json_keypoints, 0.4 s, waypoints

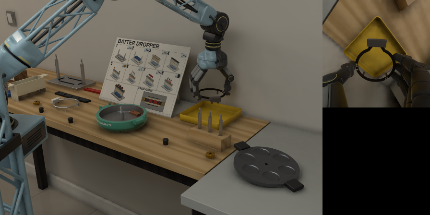R 624 -595 114, 6 4 -100, -35 94 2, 107, tips 0 -68 176, 30 53 178, 0 63 179, -30 57 178. Camera -886 -757 636, 91 22 -36, 22 -97 -3
{"arm": {"points": [616.2, -599.8, 233.2, 645.9, -654.4, 112.5, 602.0, -535.3, 114.6], "thumb": [0.0, -67.7, 176.4], "index": [30.3, 53.1, 178.3], "middle": [0.0, 62.6, 178.7], "ring": [-30.3, 56.5, 178.5]}}

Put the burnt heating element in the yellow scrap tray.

{"arm": {"points": [615.1, -598.5, 199.0, 642.5, -646.7, 78.7, 604.2, -541.4, 80.0], "thumb": [0.0, -39.3, 176.4], "index": [30.3, 38.4, 177.3], "middle": [0.0, 48.3, 178.6], "ring": [-30.3, 41.8, 177.7]}}
